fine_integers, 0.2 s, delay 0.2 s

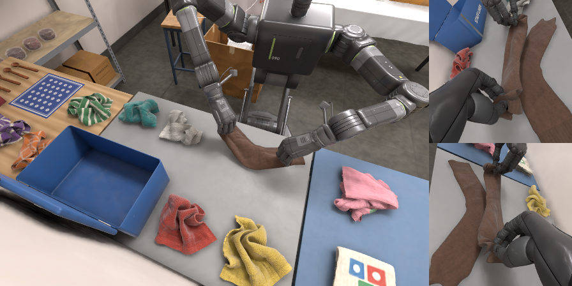R 480 -183 876, 0 0 -100, 66 75 0, 0, tips 16 44 122, 21 57 126, 4 55 124, -13 52 122, -27 54 109. L 552 58 877, 0 0 -100, -26 97 0, 0, tips 17 -46 121, 21 -61 126, 5 -58 125, -13 -55 122, -28 -56 109. Base. Camera 964 -108 1514, -53 -14 -84, -25 97 0
47953,-18320,87625,-11062,-29398,-20,0,1591,4409,12198,2091,5749,12556,375,5484,12421,-1255,5151,12185,-2701,5365,10905,55183,5824,87696,-4106,31136,16,0,1686,-4612,12087,2116,-6134,12567,462,-5843,12468,-1273,-5451,12204,-2790,-5629,10921,0,0,0

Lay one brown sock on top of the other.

46080,-18199,87007,-11071,-29400,-30,0,1695,5797,11591,2009,4442,12051,428,5283,12282,-1256,5213,12184,-2708,5358,10905,53341,6137,86979,-4115,31134,18,0,1942,-6931,10776,1992,-4078,11756,487,-4970,12068,-1273,-5438,12203,-2783,-5625,10922,3,-16,2
